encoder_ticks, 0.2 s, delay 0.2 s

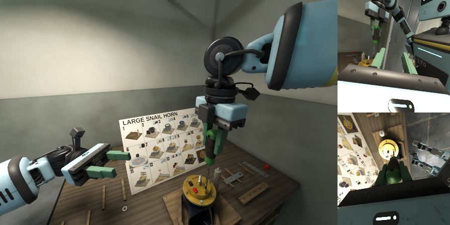R joints 167 23 -117 90 -47 87 120, 487 -115 280, 0 0 -100, -91 -42 0, 31. L joints 99 55 -72 101 1 64 -92, 455 124 247, -30 -93 20, -95 30 0, 46. Torso joints 376. Base. Camera 219 0 469, 94 0 -34, 0 -100 0
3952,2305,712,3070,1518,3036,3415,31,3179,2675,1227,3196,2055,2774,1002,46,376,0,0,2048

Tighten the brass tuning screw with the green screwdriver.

3890,2328,813,3059,1457,3100,3110,0,3179,2675,1226,3196,2055,2774,1001,46,377,0,0,2048
